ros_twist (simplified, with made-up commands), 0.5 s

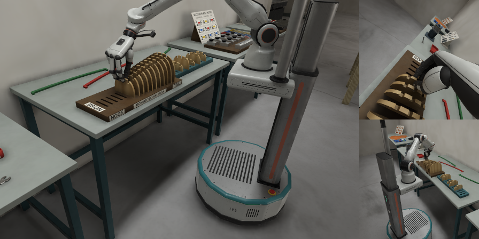R 659 405 922, -1 2 -100, 22 97 1, 6, tips 21 53 177, 33 80 178, 9 80 178, -13 61 80, -32 59 72. Base. Camera 14 1387 1381, 28 -81 -51, -93 -36 6

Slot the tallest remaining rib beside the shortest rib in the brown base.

twist: {linear: {x: -0.001, y: 0.003, z: 0.011}, angular: {x: 0.00, y: 0.00, z: 0.00}}
gripper: {position: 0.009}
thumb: {thumb_x: 0.000, thumb_y: -0.002, thumb_z: 0.000}
index: {index_x: 0.000, index_y: 0.000, index_z: 0.000}
middle: {middle_x: 0.000, middle_y: 0.000, middle_z: 0.000}
ring: {ring_x: -0.002, ring_y: 0.000, ring_z: 0.000}
little: {little_x: 0.000, little_y: 0.000, little_z: 0.000}
cmd_vel: {linear: {x: 0.000, y: 0.000}, angular: {z: 0.000}}
